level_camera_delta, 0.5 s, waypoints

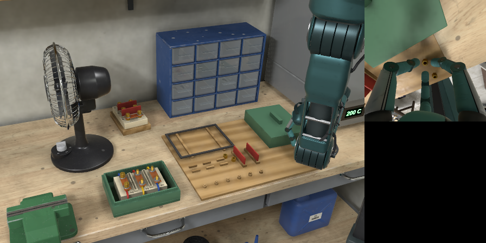R 420 789 1129, 0 100 0, 77 0 -63, 28, tips 0 -23 152, 20 11 152, -19 11 153. Base. Camera 833, 1 53 85, 100 -2 0

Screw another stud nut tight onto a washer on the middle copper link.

R498517500500495500499t500501500i500500500m500501500 B500500500
